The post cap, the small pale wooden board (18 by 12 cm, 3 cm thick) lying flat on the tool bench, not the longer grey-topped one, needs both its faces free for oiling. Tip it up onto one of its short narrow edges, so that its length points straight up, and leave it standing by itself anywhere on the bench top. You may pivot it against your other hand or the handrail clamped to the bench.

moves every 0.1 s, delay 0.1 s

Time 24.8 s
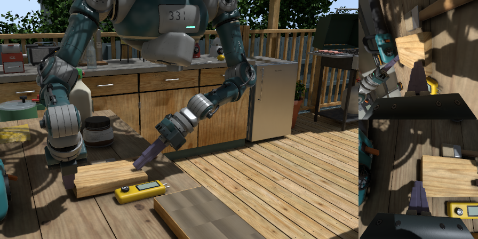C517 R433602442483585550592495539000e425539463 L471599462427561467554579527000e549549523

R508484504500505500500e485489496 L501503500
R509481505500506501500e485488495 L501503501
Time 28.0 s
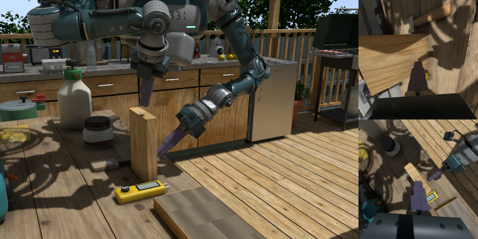C517 R478557466485588544593528477000e432509442 L484593469428561468554579528000e562546532

R508483513503506491540 L532500517500500500540
R511478516504507489540 L541501522500500500540
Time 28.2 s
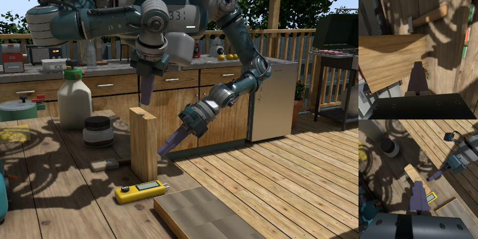C517 R479555467489588545594525475000e431508442 L488593471428561468554579528000e563546533

R511478516505507489540 L540500521500500500540
R511478516505507489540 L540500521500500500540
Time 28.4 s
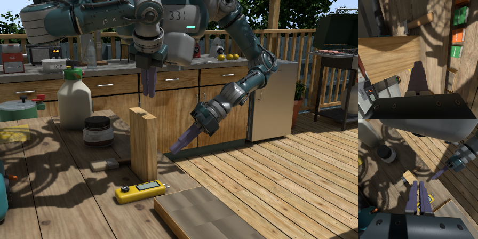C517 R481551470498588548594518471009e428507442 L497594476428561467554579528001e569542538

R511479516504508488540 L540500521500500500540
R511479515504507489540 L538501521501500500540
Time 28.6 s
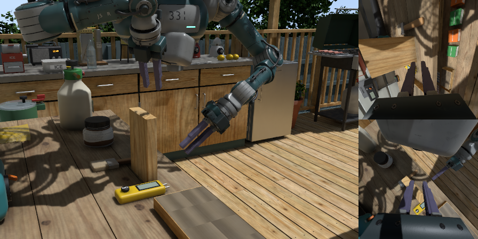C517 R483546474508586550594511467027e425506443 L505593480428561467554579528019e574538543

R510480513504506490540 L533501518500500500540
R508483512504506491539 L528500514500500500540
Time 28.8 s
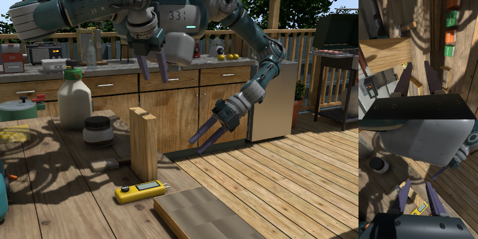C517 R485542477517584552593505462045e422506444 L512593484428561468554579528037e578534547

R506487510503505493500 L520500511500501500538
R504492506502502496500 L512500506
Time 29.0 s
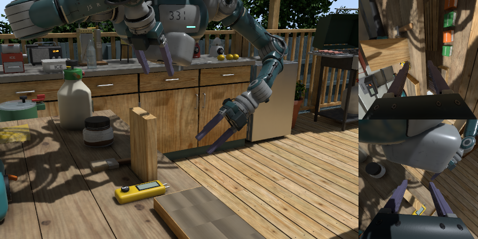C517 R487539479524581553591500458063e419505445 L518593487428561467554579528055e580531551

hold
hold
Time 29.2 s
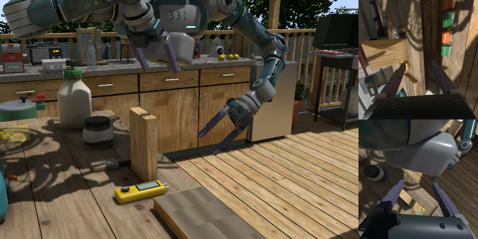C517 R488537480527580553591498458080e418504445 L520593488428561468555579528073e581529552

hold
hold
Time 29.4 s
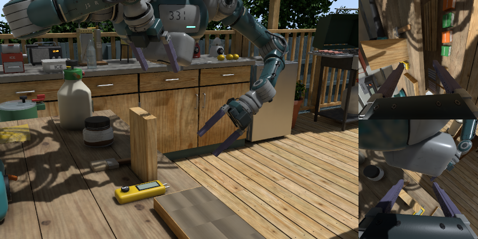C517 R488537480527580553591498458080e418505445 L520593488428561468555579528080e581529552

hold
hold
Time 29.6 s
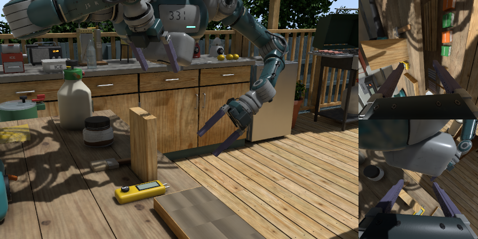C517 R488537480526580553591498458080e418505445 L520593488428561468555579528080e581529552

hold
hold
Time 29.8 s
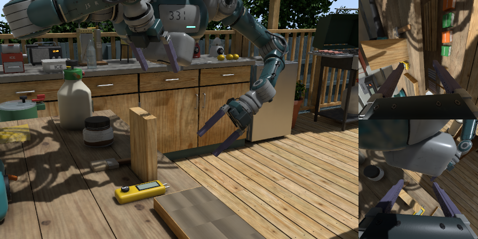C517 R488537480526580554591498458080e418505445 L520593488428561468555579528080e581529552

hold
hold
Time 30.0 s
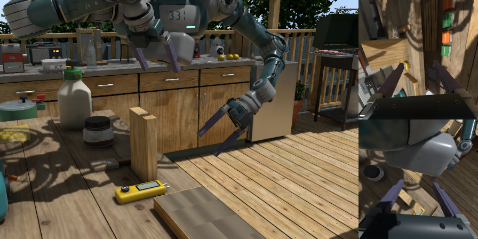C517 R488537480526580554591498458080e418505445 L520593488428561468555579528080e581529552

done
